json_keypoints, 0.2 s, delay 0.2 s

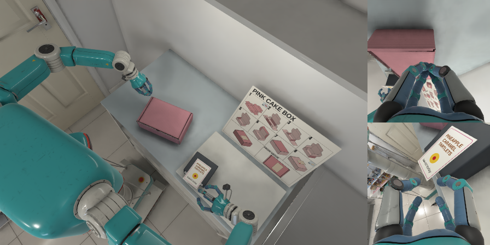R 241 -488 951, 8 84 -54, 0 -54 -84, 44, tips 0 -29 123, 29 0 123, 0 28 123, -28 0 123. L 517 -8 978, 6 -48 -88, 63 70 -33, 0, tips 0 5 124, 6 0 125, 0 -6 123, -7 0 124. Base. Camera 115 -464 1886, 36 22 -91, 53 -85 0
{"right": {"points": [231.2, -588.7, 1015.4, 240.7, -470.8, 977.5, 240.4, -505.3, 923.8], "thumb": [0.0, -28.9, 123.2], "index": [28.7, 0.0, 123.2], "middle": [0.0, 28.4, 123.4], "ring": [-28.5, 0.0, 123.5]}, "left": {"points": [509.2, 48.7, 1083.2, 523.1, -1.3, 974.5, 510.5, -15.4, 981.2], "thumb": [0.0, 4.5, 124.1], "index": [6.4, 0.0, 124.9], "middle": [0.0, -5.7, 123.2], "ring": [-6.8, 0.0, 123.7]}, "base": [0.0, 0.0, 0.000]}

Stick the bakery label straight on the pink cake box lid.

{"right": {"points": [237.7, -571.9, 1016.0, 247.2, -453.9, 978.3, 247.0, -488.6, 924.3], "thumb": [0.0, -28.8, 123.2], "index": [28.6, 0.0, 123.5], "middle": [0.0, 28.7, 123.5], "ring": [-28.8, 0.0, 123.6]}, "left": {"points": [509.1, 48.7, 1083.2, 523.0, -1.3, 974.5, 510.5, -15.3, 981.2], "thumb": [0.0, -11.5, 114.3], "index": [-18.1, 0.0, 107.9], "middle": [0.0, 14.1, 109.8], "ring": [14.2, 0.0, 109.4]}, "base": [-0.1, -0.1, 0.000]}
